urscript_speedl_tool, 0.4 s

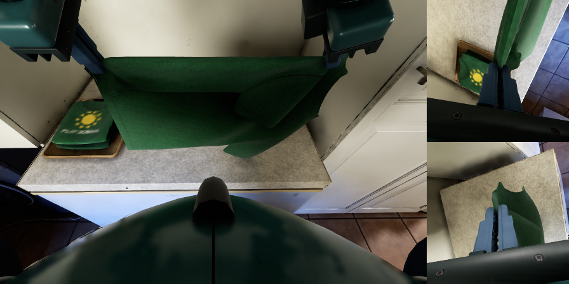R 191 143 286, 40 83 38, 2 41 -91, 4. L -188 146 275, -3 91 41, 2 41 -91, 4. Base. Head 0 52. Camera 1371, 0 79 62, 100 0 0

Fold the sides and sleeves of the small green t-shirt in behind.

speedl(in_tool([0.005, 0.012, -0.016, 0.00, 0.03, 0.06]), a=5) # right
rq_move(252) # right
speedl(in_tool([-0.002, -0.004, -0.007, 0.02, 0.03, 0.04]), a=5) # left
rq_move(255) # left
set_base([0.000, 0.000, 0.000])
set_head([0.00, 0.00])
